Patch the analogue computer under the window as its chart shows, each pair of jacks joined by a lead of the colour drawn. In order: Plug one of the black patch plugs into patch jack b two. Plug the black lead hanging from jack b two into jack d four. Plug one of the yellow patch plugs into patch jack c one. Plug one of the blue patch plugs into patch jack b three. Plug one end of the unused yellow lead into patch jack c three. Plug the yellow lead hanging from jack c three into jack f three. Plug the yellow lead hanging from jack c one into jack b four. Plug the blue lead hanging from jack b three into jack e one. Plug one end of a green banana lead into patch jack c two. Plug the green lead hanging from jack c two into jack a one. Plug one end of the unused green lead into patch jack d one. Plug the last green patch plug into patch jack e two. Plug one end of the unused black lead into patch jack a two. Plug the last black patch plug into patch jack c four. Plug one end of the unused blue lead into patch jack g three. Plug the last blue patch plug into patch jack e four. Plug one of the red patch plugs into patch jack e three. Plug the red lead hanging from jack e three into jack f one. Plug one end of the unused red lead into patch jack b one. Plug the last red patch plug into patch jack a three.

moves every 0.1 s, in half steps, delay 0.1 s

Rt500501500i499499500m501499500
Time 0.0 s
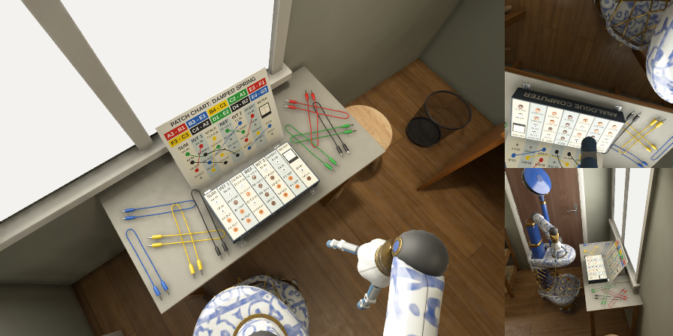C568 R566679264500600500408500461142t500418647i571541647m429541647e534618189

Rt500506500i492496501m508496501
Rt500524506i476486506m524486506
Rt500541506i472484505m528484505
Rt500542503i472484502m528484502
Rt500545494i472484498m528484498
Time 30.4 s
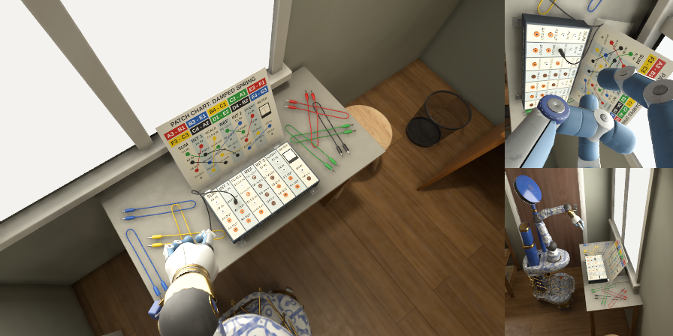C568 R472661272483587547470450581026t500528602i515509647m485509647e516634174

hold
R501498502
hold
R499494503493500499500
R497496508484500494500
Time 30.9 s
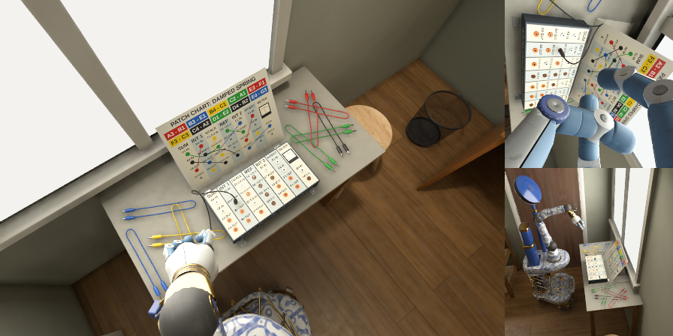C568 R472660272483587546470451582026t500528602i515509647m485509647e516634176

R495530518470500487500
R493570523457498482500
R492600530450498481500
R492614532447498480500
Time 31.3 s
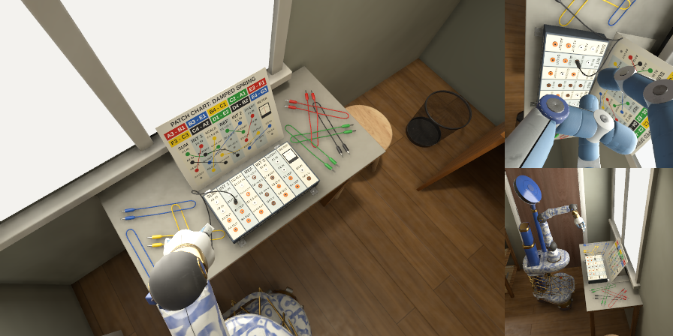C568 R471668275491596527466471590026t500528602i515509647m485509647e512631189

R492618530447498480500
R491620533449498479500
R491620533450498481500
R490622531448498482500
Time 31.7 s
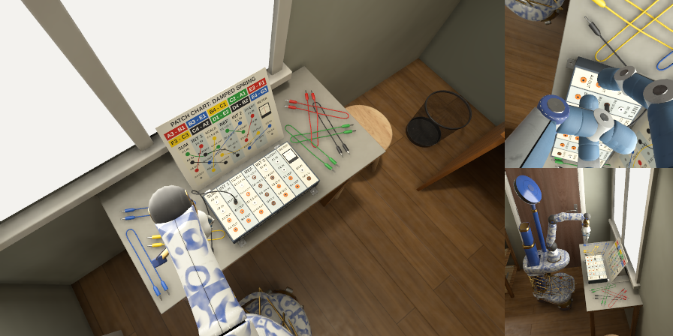C568 R470694281507599487463514592026t500528602i515509647m485509647e505634217

R492622530448498482500
R492622530450498481500
R495610522462500484500
R498598510474500490500
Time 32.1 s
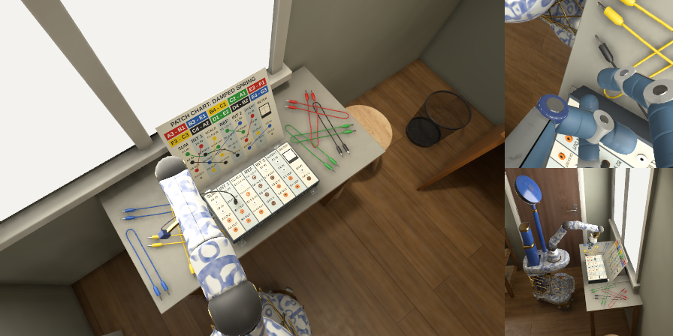C568 R468720286521584451467554578026t500528602i515509647m485509647e495651248

R502568495488500497500
R505544487
R506518489
R503504497
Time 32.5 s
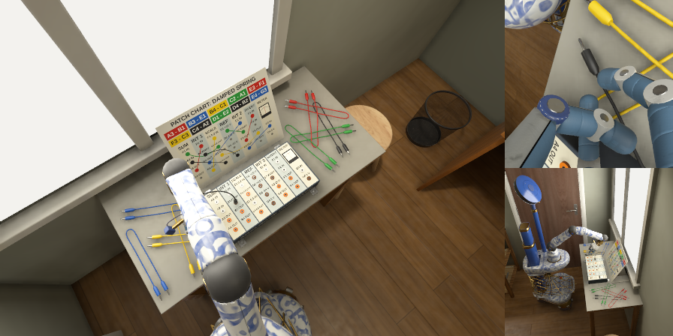C568 R468736286525576440470565570026t500528602i515509647m485509647e491660257

hold
hold
R505504487
R511508475
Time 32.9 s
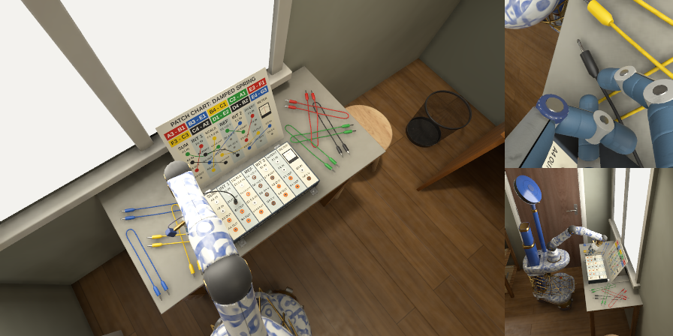C568 R469737285525577441470564571026t500528602i515509647m485509647e491660257

R511510471500502500500
R510512474
R509520481500502500500
R506528489500502500500
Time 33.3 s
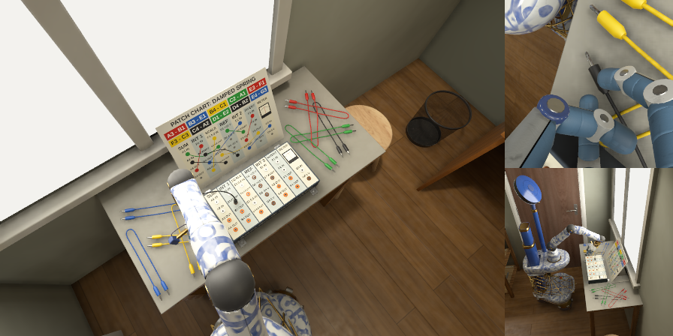C568 R471740279524577441471564571026t500528602i515509647m485509647e493656253

R502530495
R501528497
R501520497i502504501m500503501
R501514497i504511503m498510504
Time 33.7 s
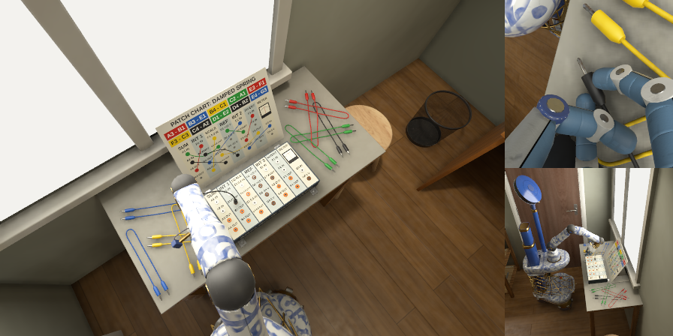C568 R472745278524577440471564571021t500528602i513502644m486502644e493657255

Ri506518505m496518506
Ri507525506m497524506
Ri491510502m511510502
Ri478500492m524499490
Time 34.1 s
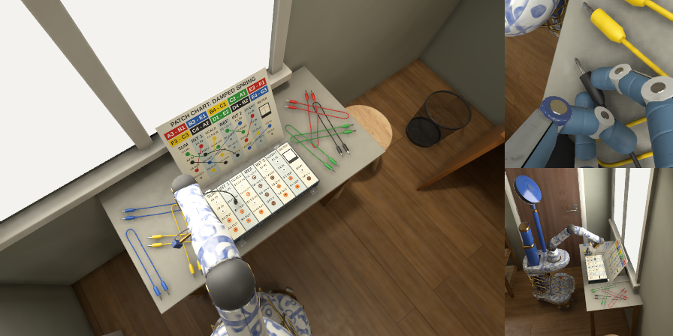C568 R472744278524577440471564571021t500528602i514504644m487504644e493657254

hold
hold
hold
hold
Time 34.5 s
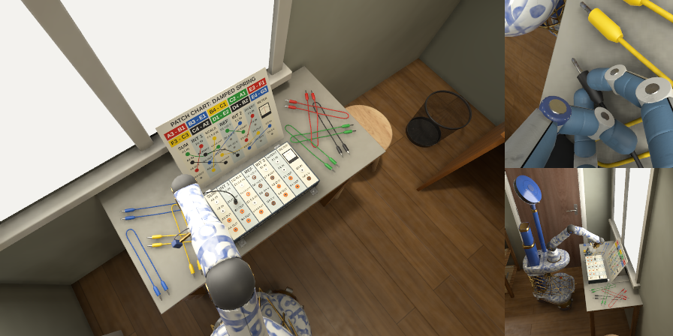C568 R472745278524577440471564571017t500528602i511500644m490500644e493657255

hold
hold
hold
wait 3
R501490497
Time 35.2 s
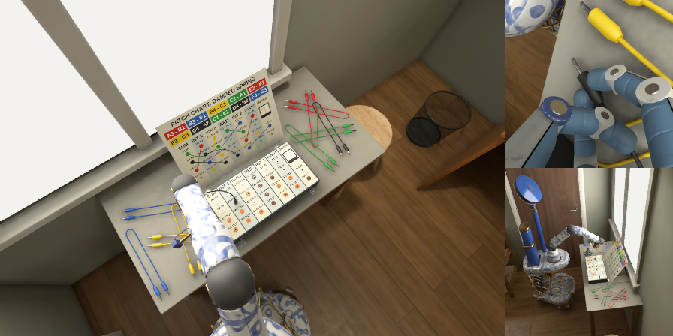C568 R472745278524577440471564571017t500528602i511501644m490500644e493657255

R501464497500500500500
R503428497505500502500i480500491
R507400501512500508500i479498489m521497489
R524390515523498516500m522497489
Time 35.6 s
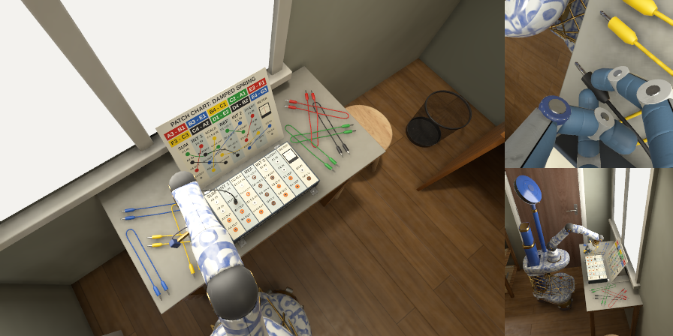C568 R472734278522579443470561573017t500528602i512504646m492505645e494653251

R546394530534496522500
R567408542542496525500m523497488
R581420549545494528500i478498488m523497488
R588426555549494531500
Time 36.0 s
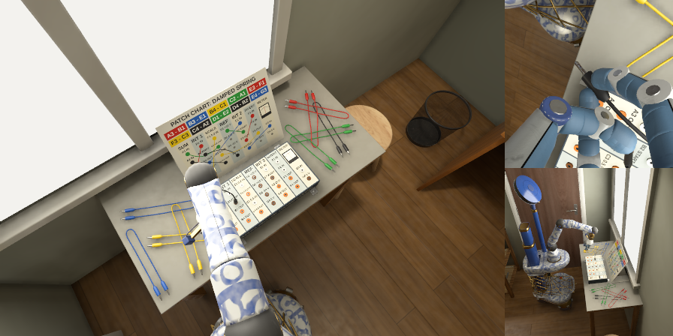C568 R483713286508594467460533585017t500528602i512504646m492505646e504640234

R586430555551494530500
R587432557552494527500
R589434556554494526500
R588436555554494526500
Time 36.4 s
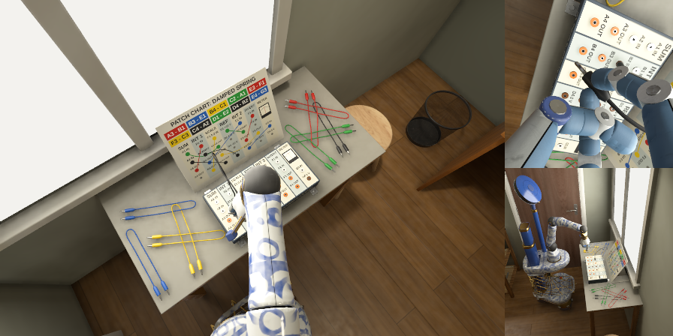C568 R502697300486599505453489587017t500528602i512504646m492505646e512633217

R586446555554494526500
R579490554553494525500
R569540546553496525500
R541586528550496524500
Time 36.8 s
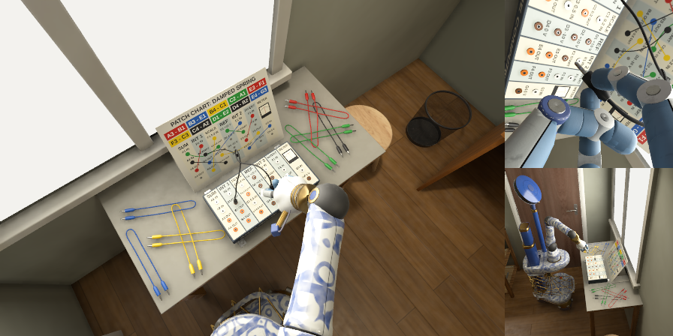C568 R521692315464582545457443569018t500528602i512504646m492506646e517632210

R517616508544498520500
R504622498530500513500
R500610496516500506500
R497584497507500501500
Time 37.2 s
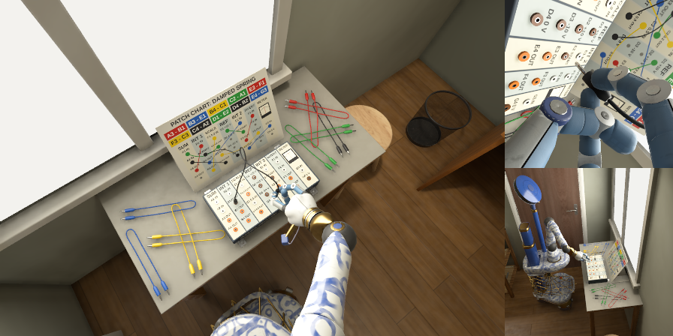C568 R524713316456565562463424554018t500528602i512504646m492506646e519633212

R497556497
R497528499500500500500
hold
hold
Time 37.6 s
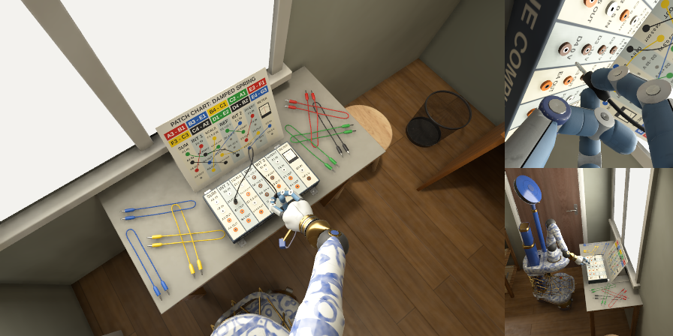C568 R523723316456564563463423552018t500528602i512504646m492506646e522634218

hold
hold
hold
R499502498
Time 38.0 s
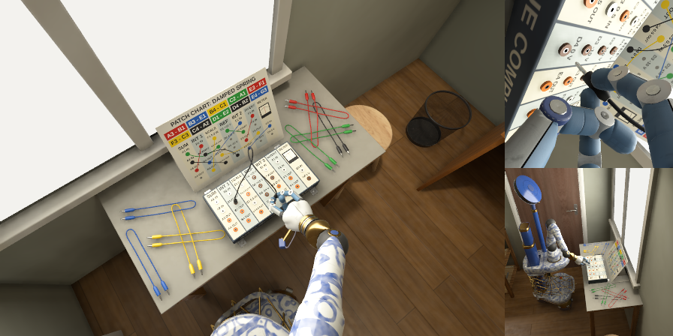C568 R523723316456564563463423552017t500528602i512504646m492506646e522634218

R499508492
R499512487
R498508490
hold
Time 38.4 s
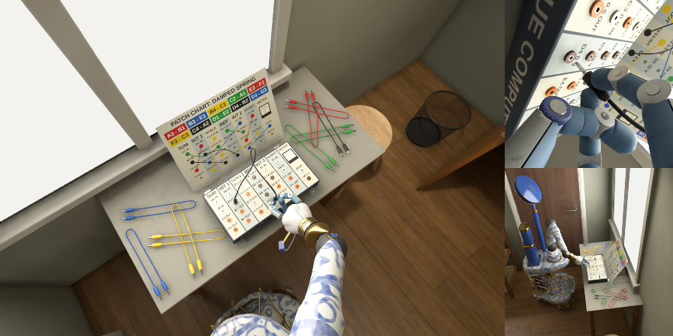C568 R523725314456564563463423553018t500528602i512504646m492506646e522634218

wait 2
R502500499
hold
R502502499
R500506500
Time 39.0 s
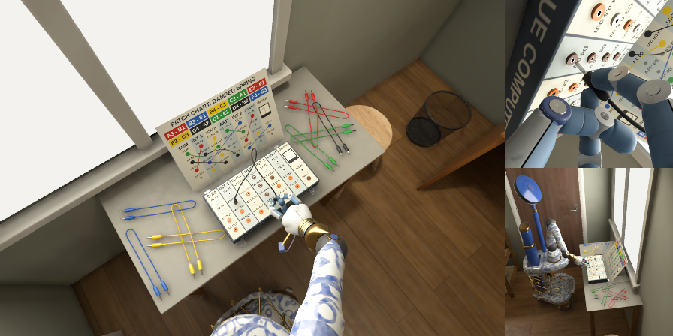C568 R523725314456564563463423552017t500528602i512504646m492506646e522634218

R500510500
R498512501
R497510499
R497508499
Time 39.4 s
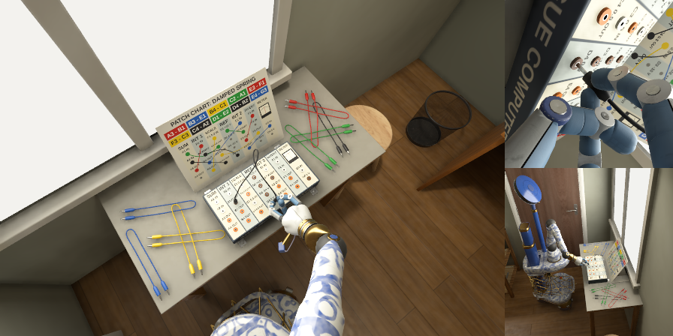C568 R523727314456564563463423553018t500528602i512504646m493506647e523635219

R497510499
R498510501
R500510500
R500510500
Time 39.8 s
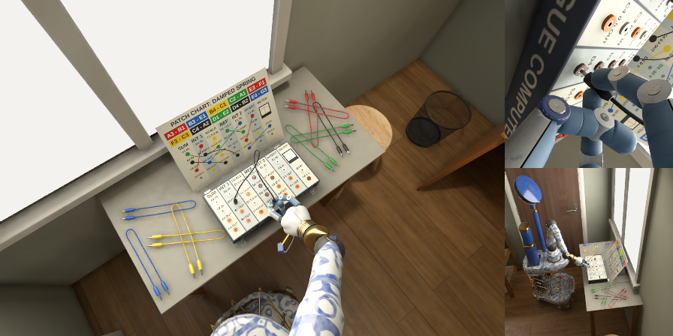C568 R523729314456564563463423552018t500528602i512504646m493508647e523635220

R500508500
Re510502502
R499506503
hold
